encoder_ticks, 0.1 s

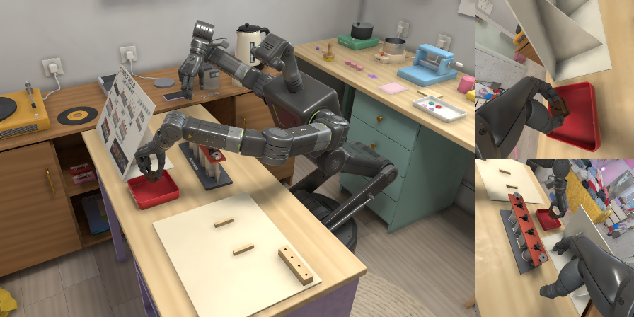R joints 145 52 -75 111 -74 88 -149, 471 -176 216, 0 0 -100, 83 56 0, 80, tips 15 0 125, 24 94 125, 7 94 125, -10 40 66, -21 39 60. L joints 126 19 -91 54 107 -65 -28, 736 59 82, 12 11 -99, -50 86 3, 28, tips 15 -26 124, 24 -68 126, 6 -69 125, -10 -42 56, -22 -42 51. Torso joints 70. Base. Camera 1009 1128 878, -40 -72 -57, -88 48 0
3697,2645,1190,3306,1210,3050,353,80,15,0,125,24,94,125,7,94,125,-10,40,66,-21,39,60,3485,2259,1008,2661,3269,1307,1731,28,15,-26,124,24,-68,126,6,-69,125,-10,-42,56,-22,-42,51,70,0,0,2048

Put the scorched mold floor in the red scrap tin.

3698,2645,1191,3306,1211,3050,353,80,15,0,125,24,95,125,7,95,125,-10,40,66,-21,39,59,3471,2258,1003,2659,3262,1325,1726,13,17,-47,118,23,-57,123,5,-58,121,-11,-42,56,-22,-42,51,70,0,0,2048
